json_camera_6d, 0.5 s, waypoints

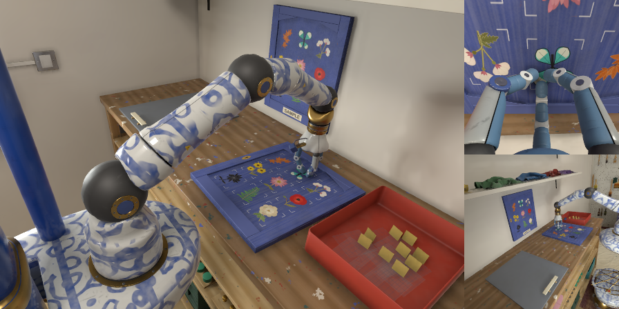R 248 53 987, -4 84 54, -6 -54 84, 9, tips 0 -14 148, 11 6 147, -10 6 147. Base. Camera 593, 3 -85 -53
{"arm": {"position": [0.248, 0.053, 0.987], "rotation": [-0.997, -0.005, -0.074, -0.060, -0.543, 0.838], "gripper": 0.009, "thumb": [0.000, -0.014, 0.148], "index": [0.011, 0.006, 0.147], "middle": [-0.010, 0.006, 0.147]}, "base": [0.000, 0.000, 0.000]}

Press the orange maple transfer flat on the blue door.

{"arm": {"position": [0.205, 0.010, 1.026], "rotation": [-0.997, -0.001, -0.073, -0.061, -0.546, 0.836], "gripper": 0.008, "thumb": [0.000, -0.011, 0.147], "index": [0.010, 0.006, 0.147], "middle": [-0.010, 0.006, 0.146]}, "base": [0.000, 0.000, 0.000]}
